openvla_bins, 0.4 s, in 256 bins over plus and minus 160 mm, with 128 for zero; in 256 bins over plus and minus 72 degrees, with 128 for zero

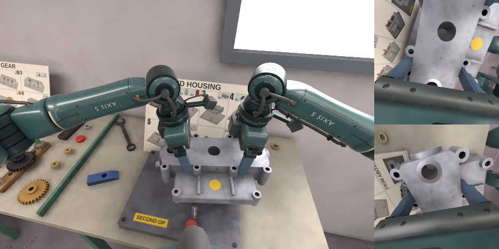R 137 77 484, -7 74 67, -7 66 -75, 96. L 3 74 489, 24 73 64, -2 66 -75, 96. Base. Head 2 41. Camera 1434, 0 -75 -66

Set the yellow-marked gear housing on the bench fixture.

128 128 128 128 128 128 199 128 128 128 128 128 128 200 149 178 121 128 128
